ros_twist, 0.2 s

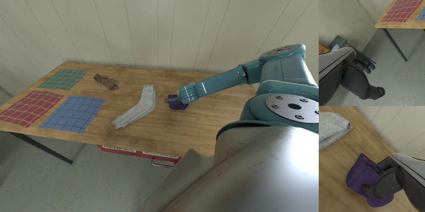R 384 -457 826, 4 -5 -100, 64 -77 7, 14, tips 15 35 123, 21 63 125, 4 65 124. L 515 380 952, 0 0 -100, -95 -30 1, 50, tips 15 -14 124, 21 -79 125, 4 -79 125. Base. Head -45 48. Camera 141 -56 1316, 47 -47 -74, -71 -71 0

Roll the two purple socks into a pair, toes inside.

right_twist: {linear: {x: -0.010, y: 0.011, z: 0.007}, angular: {x: 0.06, y: 0.03, z: 0.02}}
right_gripper: {position: 0.000}
right_thumb: {thumb_x: 0.000, thumb_y: -0.007, thumb_z: 0.001}
right_index: {index_x: -0.001, index_y: 0.005, index_z: 0.000}
right_middle: {middle_x: 0.000, middle_y: 0.006, middle_z: 0.005}
left_twist: {linear: {x: 0.000, y: 0.000, z: 0.000}, angular: {x: 0.00, y: 0.00, z: 0.00}}
left_gripper: {position: 0.050}
left_thumb: {thumb_x: 0.000, thumb_y: 0.000, thumb_z: 0.000}
left_index: {index_x: 0.000, index_y: 0.000, index_z: 0.000}
left_middle: {middle_x: 0.000, middle_y: 0.000, middle_z: 0.000}
cmd_vel: {linear: {x: 0.000, y: 0.000}, angular: {z: 0.00}}
head: {pan: 0.00, tilt: 0.00}
